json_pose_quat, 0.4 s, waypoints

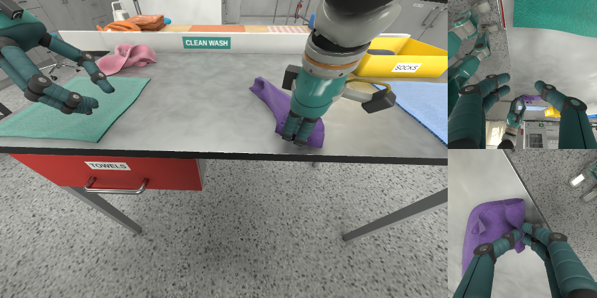R 393 -199 824, 19 -18 -96, -71 65 -27, 0, tips 0 -10 146, 12 6 147, -12 5 148. L 469 162 902, -12 -57 -82, 98 -21 0, 41, tips 0 29 146, 12 -28 147, -12 -28 147. Base. Head -10 48. Camera 186 -14 1037, 66 -12 -74, -17 -98 0
{"right": {"position": [0.393, -0.199, 0.824], "rotation": [0.052, -0.397, 0.908, -0.124], "gripper": 0.000, "thumb": [0.000, -0.010, 0.146], "index": [0.012, 0.006, 0.147], "middle": [-0.012, 0.005, 0.148]}, "left": {"position": [0.469, 0.162, 0.902], "rotation": [0.191, 0.740, 0.600, -0.236], "gripper": 0.041, "thumb": [0.000, 0.029, 0.146], "index": [0.012, -0.028, 0.147], "middle": [-0.012, -0.028, 0.147]}, "base": [0.000, 0.000, 0.000], "head": [-0.174, 0.838]}

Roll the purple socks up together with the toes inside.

{"right": {"position": [0.393, -0.200, 0.828], "rotation": [0.050, -0.397, 0.909, -0.115], "thumb": [0.000, 0.003, 0.141], "index": [0.012, -0.003, 0.143], "middle": [-0.012, -0.007, 0.143]}, "left": {"middle": [-0.012, -0.029, 0.146]}}
